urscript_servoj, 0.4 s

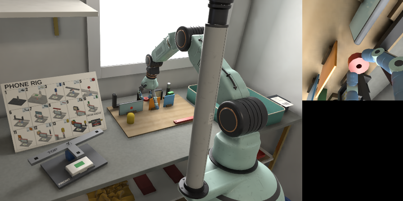R joints 2 53 72 1 41 -3, 649 -19 76, 14 1 -99, 99 1 14, 93, tips 0 -118 122, 21 12 148, -20 11 147. Torso joints 308. Base. Camera -467 620 772, 75 -45 -48, -47 -88 8
servoj([0.0333, 0.9249, 1.2617, 0.0221, 0.7186, -0.0556])
rq_move(87)
set_thumb([0.000, -0.118, 0.122])
set_index([0.021, 0.012, 0.148])
set_middle([-0.020, 0.011, 0.147])
set_torso([0.308])
set_base([0.000, 0.000, 0.0000])

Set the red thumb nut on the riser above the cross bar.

servoj([-0.0549, 0.7654, 1.3739, -0.0040, 0.7947, -0.1914])
rq_move(114)
set_index([0.010, 0.010, 0.144])
set_middle([-0.008, 0.010, 0.143])
